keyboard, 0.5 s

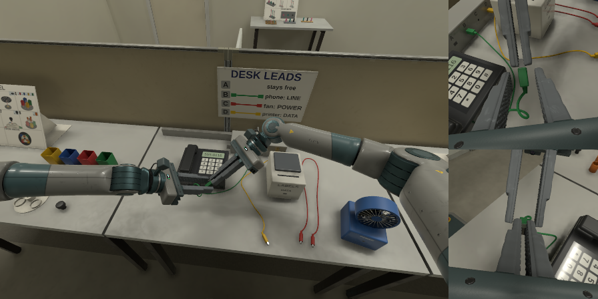R -31 564 398, -75 57 -33, -40 0 91, 7. L -60 576 386, 75 57 33, 40 0 -92, 35. Base. Camera 720, 0 72 69, 100 0 0

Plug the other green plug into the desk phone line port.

R> k29 e23 l13 x7 L> f1 i2 l5
